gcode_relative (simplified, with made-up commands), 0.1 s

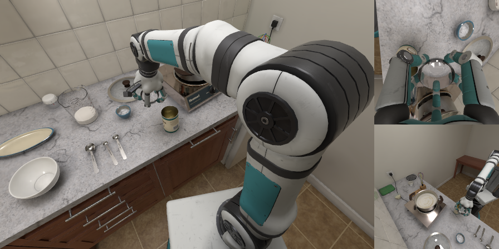R 550 231 178, 27 12 -96, 95 -21 24, 61, tips 0 -39 147, 37 -12 146, 22 31 146, -23 30 147, -37 -12 146. Base. Camera 16 174 642, 61 -11 -79, -18 -98 0

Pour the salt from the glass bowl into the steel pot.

G91 G1 X-13.2 Y11.3 Z-16.0 A-1.2 B2.3 C1.7 S46.1
